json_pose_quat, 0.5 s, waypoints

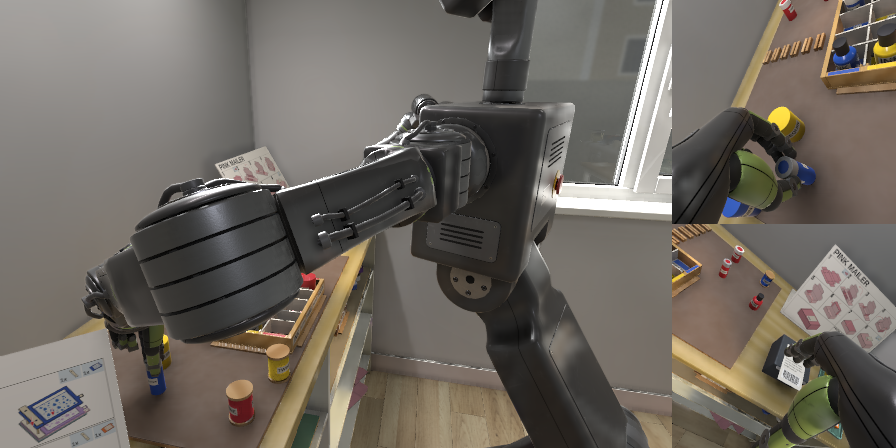R 402 -301 1050, -1 -1 -100, 92 40 -1, 96, tips 15 -12 123, 21 106 124, 4 106 125, -13 107 122, -28 104 102. L 396 435 876, 0 0 -100, -90 43 0, 18, tips 15 -30 124, 24 -62 126, 6 -64 125, -9 -41 61, -21 -40 55. Base. Camera -159 684 1301, 56 -76 -33, -80 -60 0
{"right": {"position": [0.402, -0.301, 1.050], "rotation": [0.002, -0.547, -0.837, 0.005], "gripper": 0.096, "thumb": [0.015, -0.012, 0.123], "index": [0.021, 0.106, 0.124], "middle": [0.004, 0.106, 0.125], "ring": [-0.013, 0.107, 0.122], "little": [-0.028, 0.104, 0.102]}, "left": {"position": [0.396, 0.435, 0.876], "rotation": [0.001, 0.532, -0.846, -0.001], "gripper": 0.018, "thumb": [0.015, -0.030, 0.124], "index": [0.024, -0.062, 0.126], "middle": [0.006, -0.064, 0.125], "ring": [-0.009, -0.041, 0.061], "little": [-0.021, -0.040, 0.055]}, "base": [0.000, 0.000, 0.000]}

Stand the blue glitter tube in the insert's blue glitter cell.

{"right": {"position": [0.401, -0.301, 1.051], "rotation": [0.003, -0.547, -0.837, 0.005]}, "left": {"position": [0.414, 0.370, 0.939], "rotation": [0.001, 0.533, -0.846, 0.000], "gripper": 0.003, "thumb": [0.016, -0.040, 0.121], "index": [0.023, -0.056, 0.124], "middle": [0.006, -0.059, 0.124], "ring": [-0.010, -0.042, 0.057], "little": [-0.021, -0.041, 0.052]}}
